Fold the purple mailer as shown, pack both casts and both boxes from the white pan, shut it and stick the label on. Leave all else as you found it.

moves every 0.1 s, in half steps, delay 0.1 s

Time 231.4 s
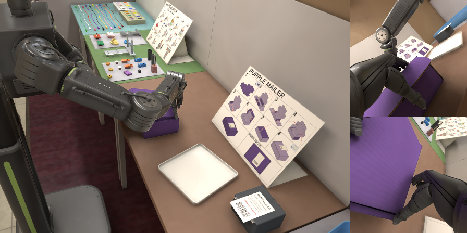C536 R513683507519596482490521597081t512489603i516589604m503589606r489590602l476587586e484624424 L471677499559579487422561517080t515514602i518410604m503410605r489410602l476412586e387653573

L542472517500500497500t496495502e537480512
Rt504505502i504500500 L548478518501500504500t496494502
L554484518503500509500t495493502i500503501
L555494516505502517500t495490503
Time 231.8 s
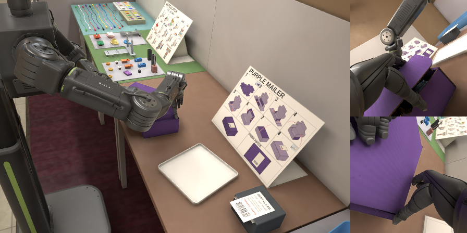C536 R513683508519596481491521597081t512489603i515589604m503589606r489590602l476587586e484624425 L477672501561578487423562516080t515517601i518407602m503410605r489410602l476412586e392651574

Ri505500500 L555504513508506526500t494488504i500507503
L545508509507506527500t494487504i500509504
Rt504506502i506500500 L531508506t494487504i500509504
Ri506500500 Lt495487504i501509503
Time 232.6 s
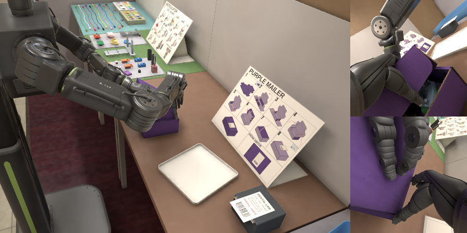C536 R513683508519596481491521597081t513489603i519589604m503589606r489590602l476587586e484624424 L486672504550586488417551519080t511507604i518412605m503410605r489410602l476412586e401646576

Ri503500500 Lt499495501
L501504499503504509500t499495501
L504506499505506514500t499496501i500503501
L507508499507510521500t499497501
Ri502499500 L507510499508512526500
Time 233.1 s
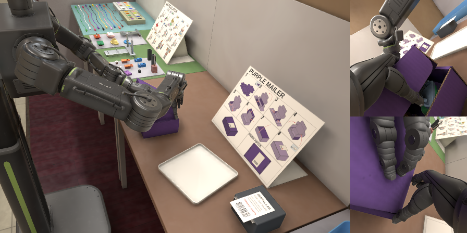C536 R513683507519596481491521597081t513490603i519590604m503589606r489590602l476587586e484624424 L486673504547587488415549521080t512509604i517412605m503410605r489410602l476412586e403644576

L509514497510512530500t498496501i501503501
Rt502506502i502500500 L509516494511512537500t497496501
L507518493514510543500
L506516494515506544500e568450492
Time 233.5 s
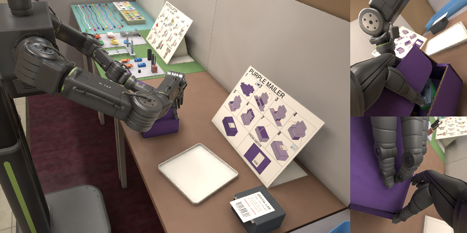C536 R513683507519596481491521597081t513490603i518588604m503589606r489590602l476587586e484624424 L487675503533594489410535528080t513510604i517411604m503411605r489410602l476412586e410638577

Ri502502500 L492518491515504541500t497496501i502505502e561456488
L475522486515502541500i503508503
L465528481515502541500t496497501i504510504
Ri503501500 L463530480514504543500i504512505m502505502
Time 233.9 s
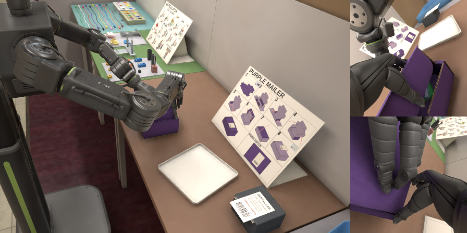C536 R512683508519596481491521597081t512490603i517589604m503589606r489590602l476587586e484624424 L485676502517598495406518530080t514511603i515404601m501405604r489410602l476412586e417634576

Rt504506502 L472524483511504537500i504514505m503507502
L479516487510506530500t496495501i504513504m503509502
Lt501501500
L493504499503502511500t502503499i502502500m501506501
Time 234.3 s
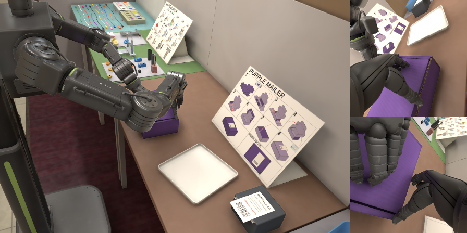C536 R513683507519596481490521597081t513490603i519590604m503589606r489590602l476587586e484624424 L481679500500600500405500531080t510506604i519418606m503409605r489410602l476412586e421632573

Lt503504499i501499500
Ri501500500 Li500497499
Li498494499
Rt502505502 Li498493498
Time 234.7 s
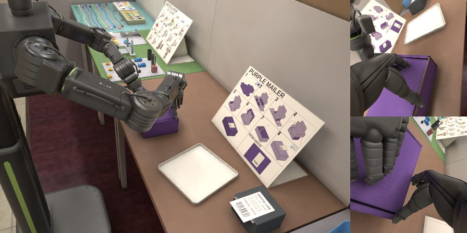C536 R513683507519596481490521597081t513490603i519590604m503589606r489590602l476587586e484624424 L480679500497600501405497532080t513510603i520417606m504410605r489410602l476412586e422631573

Lm501506502
Ri501500500 Li499498499
Ri501500500
Ri500501500
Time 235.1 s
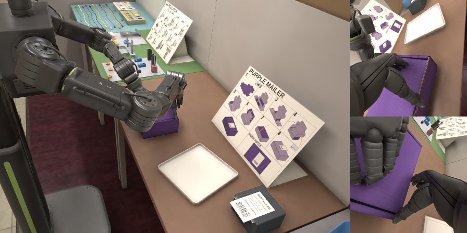C536 R513683507519596481490521597081t513490603i518589604m503589606r489590602l476587586e484624424 L480679500497600501405497532080t513511603i518412604m504410605r489410602l476412586e422631573

Ri500501500 Lm501507501
hold
Rt502505501
Lm500506501
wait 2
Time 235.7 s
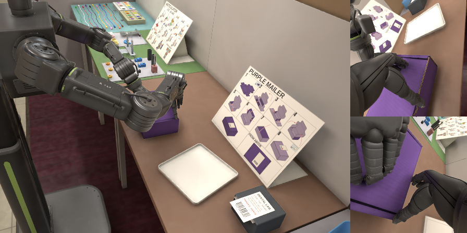C536 R513683507519596481490521597081t513489603i518589604m503589606r489590602l476587586e484624424 L480679500497600501405497532080t513511603i518411604m504411605r489410602l476412586e422631573

Ri501500500
hold
Rt502506502
hold
Rt502507502
Lm500505501
Rt502507502
Rt502507502
Rt502508502
R496482499t501512502i500491501m500495499r500494500l500495503 L496490501501506501500t500490501i500510501m500507500r500506500l500504502
R494442491t500516501i500486501m500489499r500488500l500491504 L496462501501516501500t500484501i500515501m500511500r500512500l500508504
R493418482506506500500t500515501i500485501m500488500l500490505 L498442510501526499500t500484501i500515501m500512500r500513500l500508504
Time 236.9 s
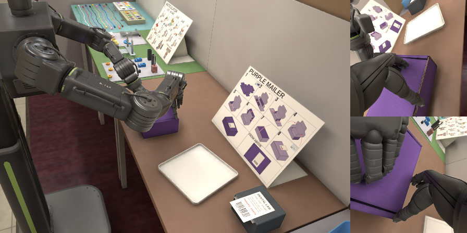C536 R512681507519596481490521597072t513499605i517581605m503584605r489585602l477583588e485623424 L480678500496600501406496534072t513503604i518420605m504417605r490416602l476416588e422631573

R492418466514520500500t499511500i500488500m500487500r500489500l500491503 L500432523500532497500t500487500i500513500m500512500r500512500
R491436453520532500500t500511500i500488500m500487501r500489500l500491502 L501446541500534497500t500488500i500511500m500512500r500513500l501507503
R489454440524538502500t500513500i500489500m500488500r500489500l500487501e485488411 L506462561501534499500t500494500i500505500m500512500r500512500l501511502
R489464435525542503500t500506500i500489500m500488500r500489500l500488500 L510478576501534499500t500495500i500504500m500505500r500505500l500509502
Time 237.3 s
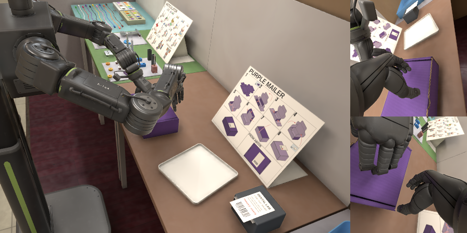C536 R511670501517598487503512599042t513513605i517566605m503569606r489571602l477570592e484620413 L480669505498600502413497550043t513488604i518434605m504431605r490432602l477425592e421623580

R488468431525542503500t500504500i500495500m500495500r500489500l500491500 L513486588501534499500t500501500i500501500r500504500l500506500
R487470429527542502500t500503500i500496500m500495500r500495500 L512490592499534499500t500495500i500504500m500500499l499504500
R484470429527542502500m500496500r500495500 L513490593499534499500t500499500i500501500m500502500l500501500
R484470429527542502500i500498500m500499500 L512492595500536497500t500496500i500503500l500503500
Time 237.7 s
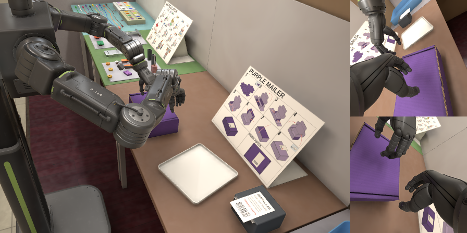C536 R510665491514599498525498597030t513518605i517560605m503561605r489562602l477561592e479619397 L483668519499600503424497565037t513485604i518436605m504434605r490435602l477432592e415617587

R485470428525542503500t501511498i500493499m500496499 L512492595500536497500t500488498i500506499m500505500
R487470429525542503500t500501500i500499500m500499500 L512492595500536497500t499500500i500499500m500501500l500502500
R487470429525542503500i500501500 L513492593500534497500i500498500
R485470431527544502500 L513492593500534497500
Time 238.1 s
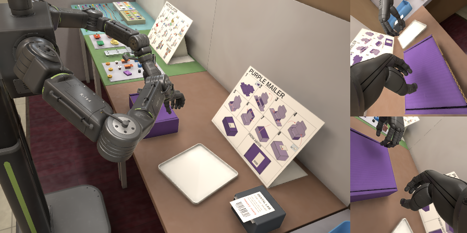C536 R508660480514599509546486587023t513522604i517557605m503559605r489560602l477561592e471617384 L485667533500600503438498578032t512482604i518437605m504436605r490435602l477434592e410614591

R484470429527544502500 L513492593500536497500e491488508
R485476442523536500500 L510494579500530497500
R489484460 Lt501501500
L503496525501510499500
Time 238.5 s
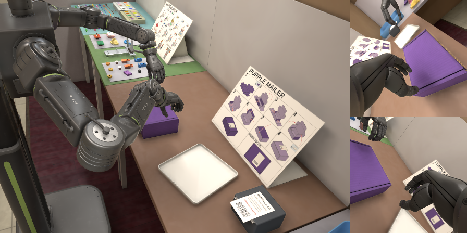C536 R506656471516597518563476574026t512520605i517559605m503559605r489560602l477561592e463613374 L487666546502600502451499587036t512485604i518436605m504436605r490436602l477434592e408613593

hold
hold
hold
L497500500
hold
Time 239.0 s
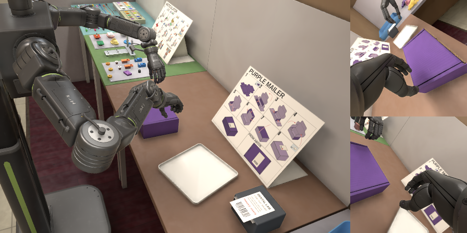C536 R506656470516597519564475573027t512520605i517559605m503559605r489560602l477561592e463612373 L487666547502600503452498588037t513486604i518436605m504436605r490436602l477434592e408612593

hold
L496502501
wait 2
R496498501
hold
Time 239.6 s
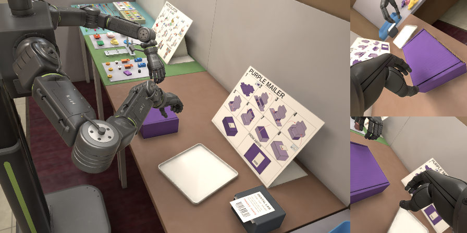C536 R506656470516597518564475573027t512520605i517559605m503559605r489560602l477561592e463612373 L487666548502600503452498588037t513486604i518436605m504436605r490436602l477434592e408612593

hold
hold
hold
B501494500
B502483500
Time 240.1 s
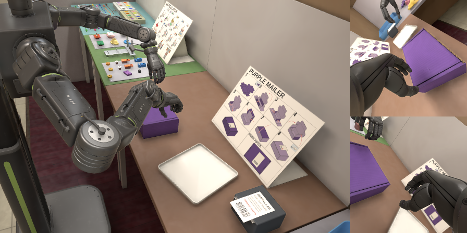C536 R506656470516597518564476573027t512520605i517559605m503559605r489560602l477561592e463613372 L487666547502600503452499588037t513486604i518436605m504436605r490436602l477434592e408612592

B503471501
R504502490 B504460501
B505450500
B505443500
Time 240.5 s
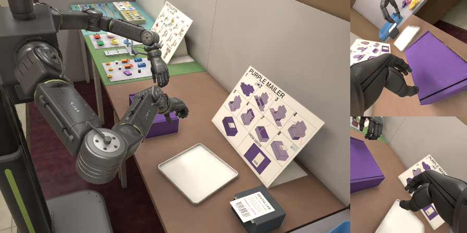C536 R513656457516597518564476573027t512520605i517559605m503559605r489560602l477561592e470612359 L494666534502600503452499588037t513486604i518436605m504436605r490436602l477434592e416612578

B506439500
B506437501
B506437501
B506440501
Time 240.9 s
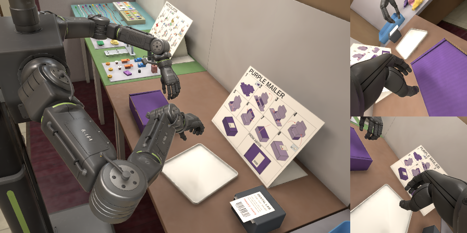C536 R525656434516597519564475573027t512520605i517559605m503559605r489560602l477561592e483613336 L507666511502600503452498588037t513486604i518436605m504436605r490436602l477434592e427612556

B506445500
B505452500
B504462500
B502473501
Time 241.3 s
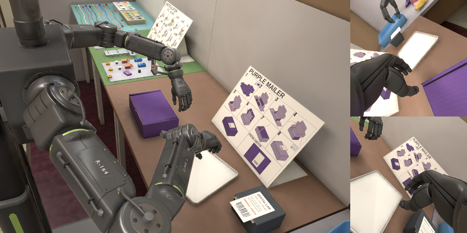C536 R536656415516597519564475573027t512520605i517559605m503559605r489560602l477561592e493613318 L517666492502600503452498588037t513486604i518436605m504436605r490436602l477434592e437612538

B501486500
hold
hold
hold
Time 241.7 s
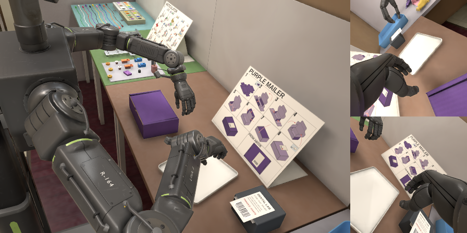C536 R536656413516597519564475573027t512520605i517559605m503559605r489560602l477561592e494613315 L518666490502600503452499588037t513486604i518436605m504436605r490436602l477434592e438612535

hold
hold
hold
hold
